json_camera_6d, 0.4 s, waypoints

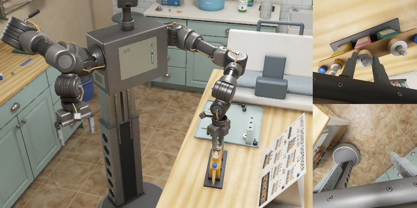R -292 116 1375, 3 85 53, -80 34 -49, 110. L 282 187 1721, 3 85 53, 74 -37 56, 33. Base. Camera 1230, -3 -85 -53
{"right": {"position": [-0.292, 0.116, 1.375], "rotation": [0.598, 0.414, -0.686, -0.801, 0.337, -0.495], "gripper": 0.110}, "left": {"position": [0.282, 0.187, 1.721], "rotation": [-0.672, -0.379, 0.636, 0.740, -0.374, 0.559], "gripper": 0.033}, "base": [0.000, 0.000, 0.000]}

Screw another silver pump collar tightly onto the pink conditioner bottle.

{"right": {"position": [-0.292, 0.116, 1.375], "rotation": [0.598, 0.414, -0.686, -0.801, 0.337, -0.495], "gripper": 0.110}, "left": {"position": [0.282, 0.187, 1.721], "rotation": [-0.716, -0.355, 0.601, 0.698, -0.397, 0.597], "gripper": 0.022}, "base": [0.000, 0.000, 0.000]}
